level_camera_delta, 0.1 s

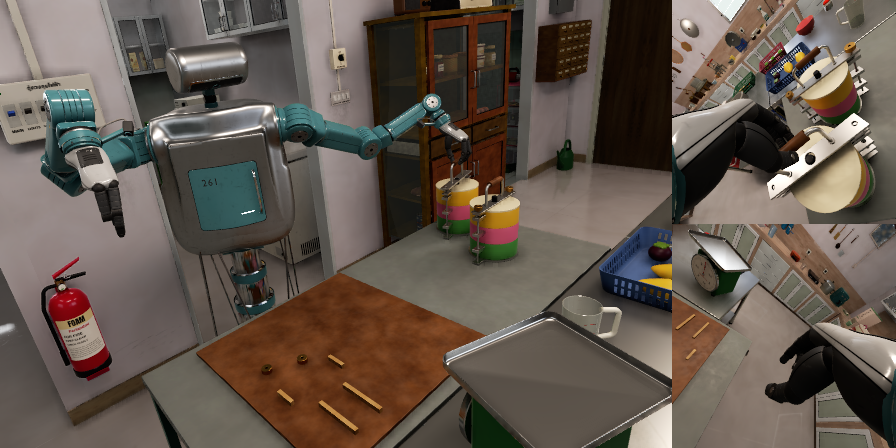R -413 251 708, 0 100 0, 51 0 -86, 24, tips 15 20 124, 15 74 126, 6 44 74. L 391 445 1553, 0 100 1, -81 0 58, 13, tips 15 -33 124, 24 -61 125, 7 -61 125. Base. Camera 714, -4 38 92, 99 11 0

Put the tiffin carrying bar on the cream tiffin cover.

R500500500t500500500i500500500m500500500 L499505500500500500488t501487496i499507498m500507497 B500500500
